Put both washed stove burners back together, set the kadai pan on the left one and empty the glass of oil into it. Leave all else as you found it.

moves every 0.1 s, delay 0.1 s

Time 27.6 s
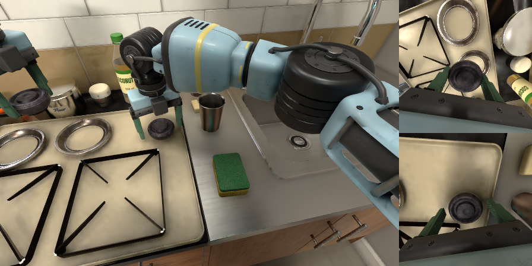C545 R470590342500600500589500546096e536534303 L406562331500600500532500595070e383518257 E488545

hold
R500499500500499500460
R500499500500499500460
R500500500500500500463
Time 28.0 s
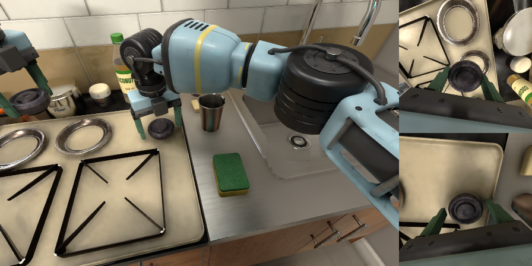C545 R470590342500600500589500546085e536534303 L406562331500600500532500595070e383518257 E488545

hold
hold
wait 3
R500488500
R500475500
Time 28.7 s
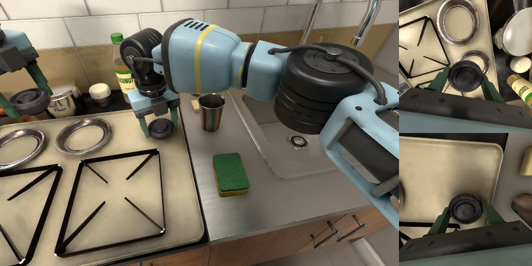C545 R470590342500600500589500546070e536534303 L406562331500600500532500595070e383518257 E488545

R500461500
R502455500
R507453502
R515458504
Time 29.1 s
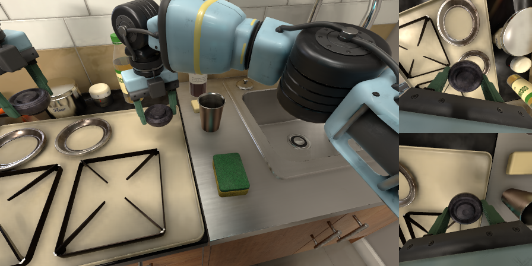C545 R470575342500600500589500546070e535527302 L406562331500600500532500595070e383518257 E488545

R529471508500501500500
R540486511
R546494514500501500500e540493506
R543496512500501500500
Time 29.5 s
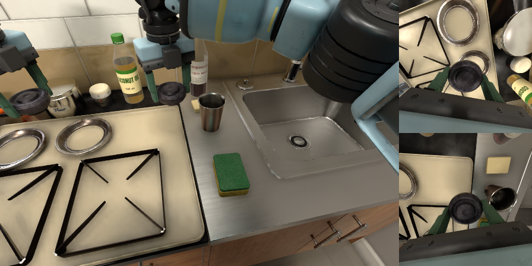C545 R482563345500600500589500546070e545520303 L406562331500600500532500595070e383518257 E488545

R526498506
R508499502
R500500500
hold
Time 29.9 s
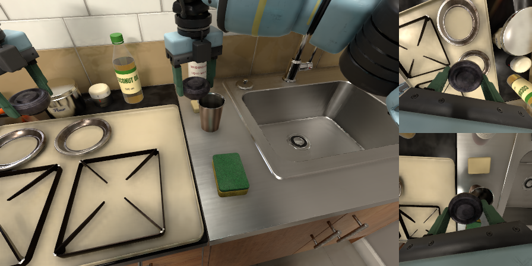C545 R494562349500600500589500545070e555519304 L406562331500600500532500595070e382518257 E488545

hold
B500501500
B500503500
B500505500
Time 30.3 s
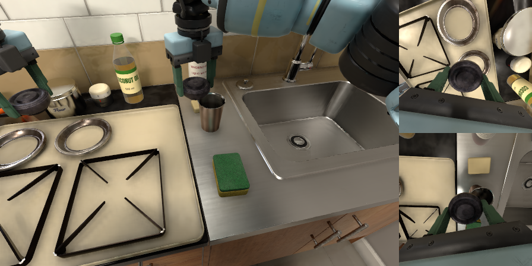C545 R494562349500600500589500545070e555519304 L406562331500600500532500595070e382518257 E488545

B500506500
B500508500
B500510500
B500512500
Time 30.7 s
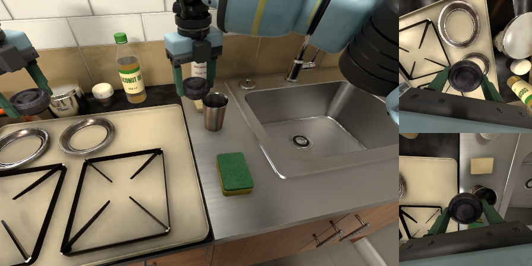C545 R494562349500600500589500545070e555519304 L406562331500600500532500595070e382518257 E488545

B500514500
B500516500
B499517500
B499519500
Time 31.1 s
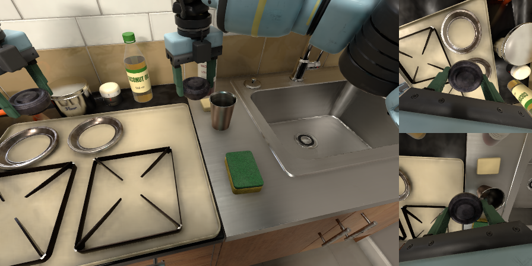C545 R494562349500600500589500545070e555519304 L406562331500600500532500595070e383518257 E488545

B500520501
B500522501
L499500500 B500524500
B500525500
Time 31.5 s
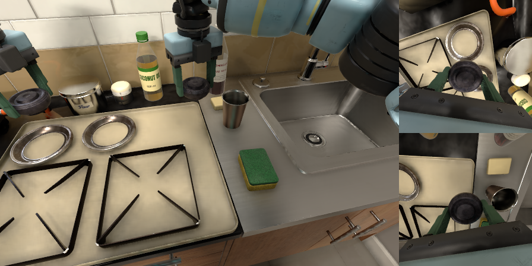C545 R494562349500600500589500545070e555519304 L406562331500600500532500595070e383518257 E488545

B500526500
B499528500
R500499500 B499529500
B500530500
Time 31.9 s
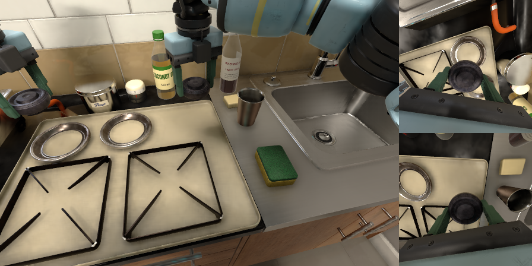C545 R494562349500600500589500545070e555519304 L406562331500600500532500595070e382518257 E488545

B500532500
B500533501
B499534501
B499535500
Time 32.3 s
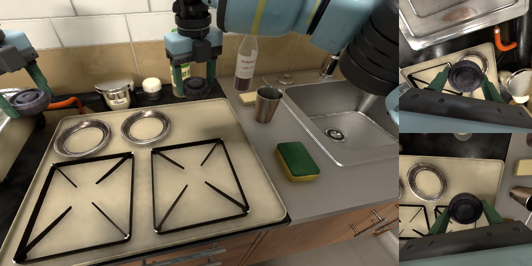C545 R494562349500600500589500545070e555519304 L406562331500600500532500595070e383518257 E488545

B500536500
B500536500
B500537500
B499538500
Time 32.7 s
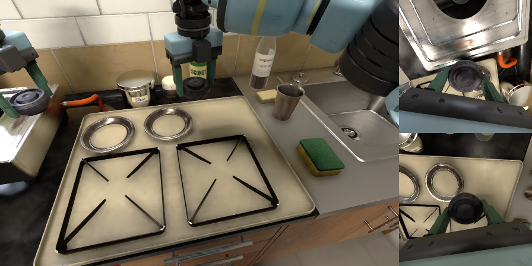C545 R494562349500600500589500545070e555519304 L406562331500600500532500595070e383518257 E488545

B499539501
B500539501
B500539500
B499539500
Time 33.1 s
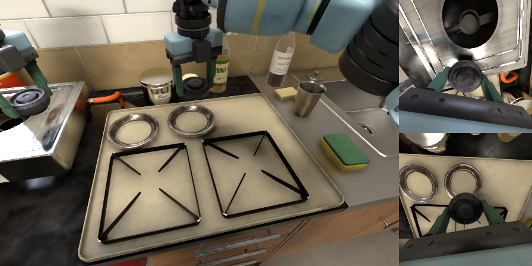C545 R494562349500600500589500545070e555519305 L406562331500600500532500595070e383518257 E488545

B499540500
B500540501
B500540501
B500540500
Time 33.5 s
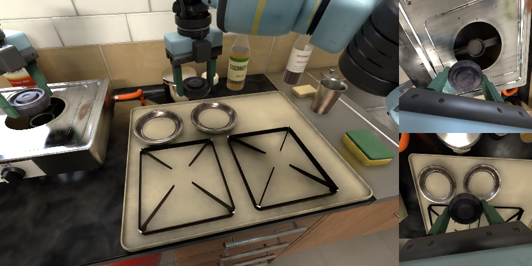C545 R494562349500600500589500545070e555519305 L406562331500600500532500595070e382518257 E488545

B499540500
B499540500
B499539500
B500539500
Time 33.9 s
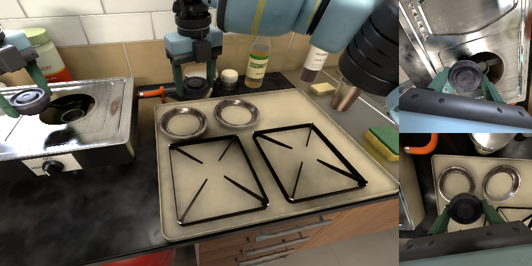C545 R494562349500600500589500545070e555519304 L406562331500600500532500595070e383518257 E488545

B500539501
B500538501
B499537500
B499537500
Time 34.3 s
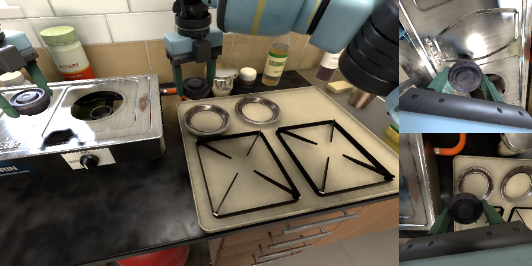C545 R494562349500600500589500545070e556519304 L406562331500600500532500595070e383518257 E488545

B500536500
B500535501
B500534501
B499532500
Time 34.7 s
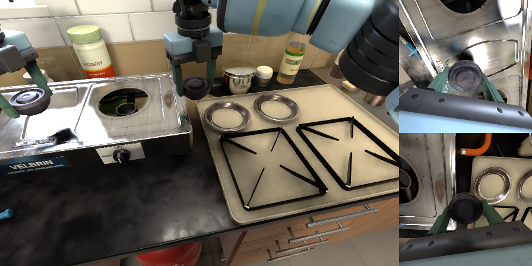C545 R494562349500600500589500545070e555519304 L406562331500600500532500595070e383518257 E488545

B499532500
B500531500
B500529500
B500528500
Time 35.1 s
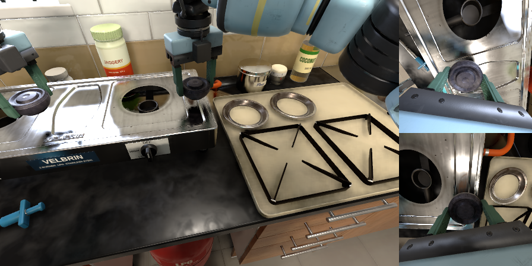C545 R494562349500600500589500545070e555519305 L406562331500600500532500595070e383518257 E488545

B500527500
B499525500
B499524501
B500523501
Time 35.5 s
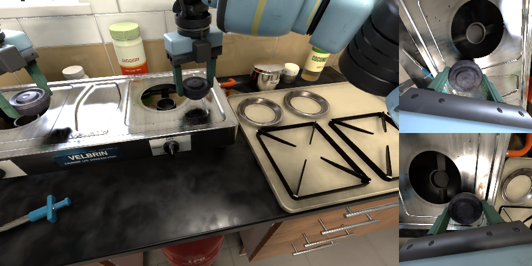C545 R494562349500600500589500545070e556519304 L406562331500600500532500595070e383518257 E488545

B500521500
B500519500
B500517500
B500515500
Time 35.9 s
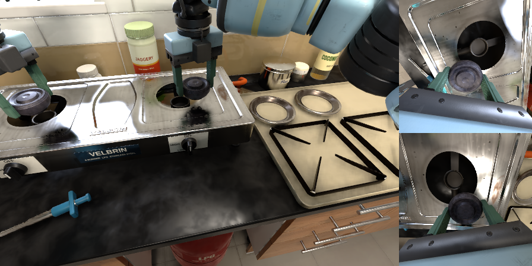C545 R494562349500600500589500545070e556519304 L406562331500600500532500595070e383518257 E488545

B500514500
B500512500
B500510500
B500509500
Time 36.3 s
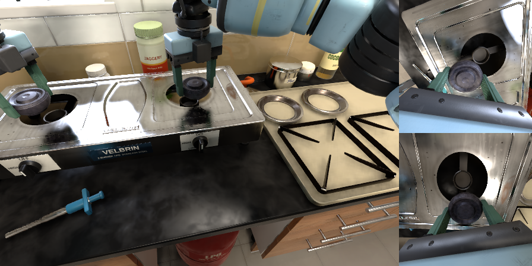C545 R494562349500600500589500545070e556519304 L406562331500600500532500595070e383518257 E488545

B500507500
B500505500
hold
hold
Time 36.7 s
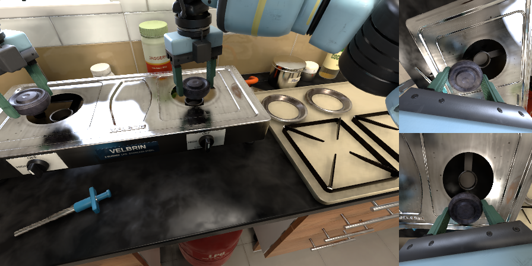C545 R494562349500600500589500545070e556519304 L406562331500600500532500595070e383518257 E488545

hold
R500504508 L499506509
R499509517 L497514519
R498512521 L497518523
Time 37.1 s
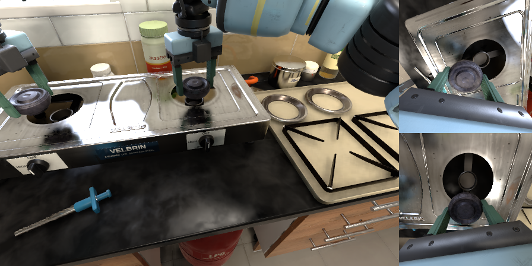C545 R494562350500600501589500545070e554520305 L406563332500600500532500595070e383518259 E488545

R499511521 L497517523
R499510520 L497515521
R499509519 L498514520
R499506511 L499509513
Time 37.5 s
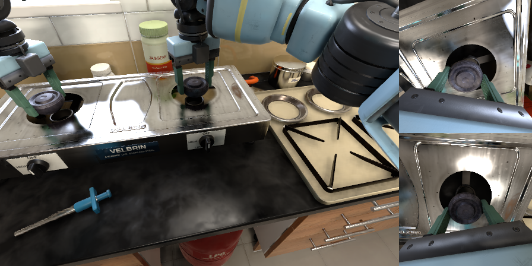C545 R493567359500600500589500545070e546523304 L405571342500600500532500595070e391523266 E488545

hold
R500499500
hold
R500499500
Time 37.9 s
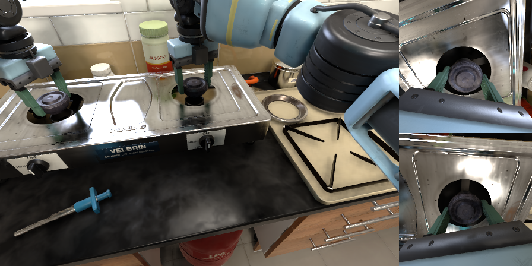C545 R493569362500600501589500545070e542525304 L405573345500600500532500595070e395525268 E488545

R500500500 L500500500
R500504499 L500504499
R500509498 L500508498
R500511499 L499510498
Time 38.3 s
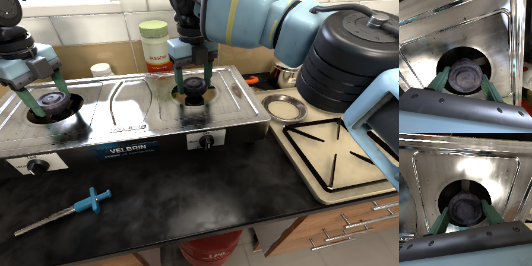C545 R493570362500600501589500545070e542525304 L405574345500600500532500595070e394525268 E488545

R499510500 L499510498
R499507501 L500507500
R499504501 L500503502
R498502500 L498503501
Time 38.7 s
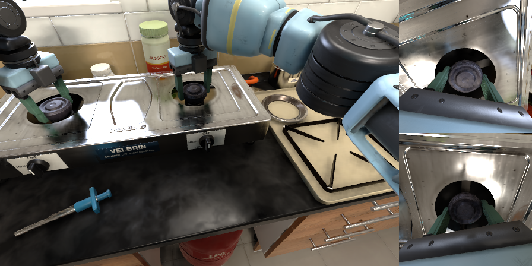C545 R492574362500600501589500545070e543527304 L404578344500600500532500595070e393527268 E488545

R497503498 L498504498
R499503497 L499504497
R502503496 L501504496
R503503498 L503505498
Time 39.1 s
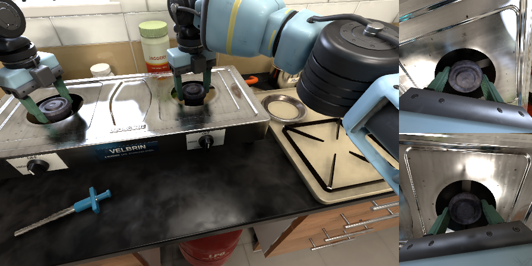C545 R492574362500600501589500545070e544527305 L404578344500600501532499595070e392527267 E488545

R503503502 L503505501
R500500504 L500505502
R498500504 L498505503
R498501502e496500500 L498507502e499500499
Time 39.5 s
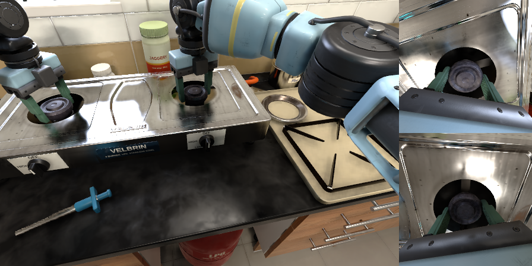C545 R493575362500600500589500545070e544528305 L405578345499600500532500595070e393527268 E488545

R499502500 L499508499
R500502500
R500501500
hold
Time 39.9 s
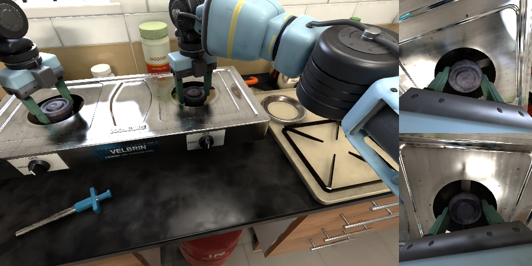C545 R492577362500600501589500545070e544529305 L404578345499600501532500595070e393527268 E488545

hold
hold
hold
R498499501
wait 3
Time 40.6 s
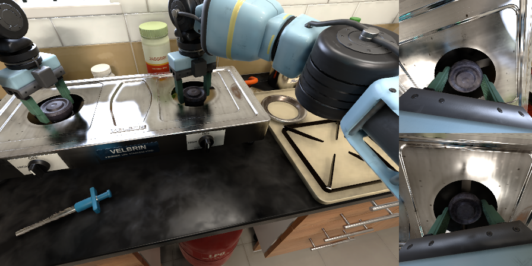C545 R492577362500600500589500545070e543529305 L404578345499600501532500595070e393527268 E488545

L499504499
L499501499
L499500500
L498501502
L498501500
